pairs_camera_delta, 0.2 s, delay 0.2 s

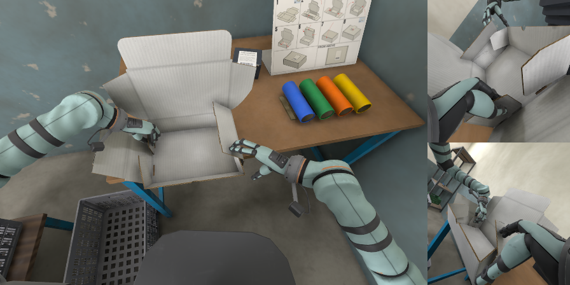R 80 55 484, -54 26 80, -59 -80 -14, 81, tips 13 -11 103, 17 90 104, 3 90 105. L -202 0 581, 1 52 85, -96 25 -14, 0, tips 11 -34 105, 18 -42 105, 4 -44 104. Base. Head 2 50. Camera 1335, -1 -53 -85

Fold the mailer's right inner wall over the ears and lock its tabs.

R: position x=-19 y=+7 z=+9 rotation rx=-1.2 ry=+2.4 rz=+8.7 grip=-1 thumb thumb_x=+0 thumb_y=+0 thumb_z=+0 index index_x=+4 index_y=+1 index_z=+0 middle middle_x=+1 middle_y=+0 middle_z=+1 | L: position x=-1 y=+5 z=+8 rotation rx=-0.5 ry=+0.1 rz=+0.2 thumb thumb_x=+6 thumb_y=-31 thumb_z=-16 index index_x=-3 index_y=+20 index_z=-10 middle middle_x=+0 middle_y=+7 middle_z=-3 | base forward=+0 left=+0 turn_left=+0.0
